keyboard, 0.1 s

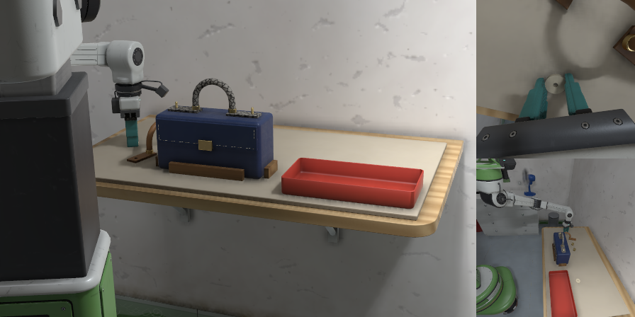R -292 571 1855, 0 100 0, 12 0 -99, 30. Base. Camera 595, -1 32 95, 100 3 0

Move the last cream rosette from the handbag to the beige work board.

> z15
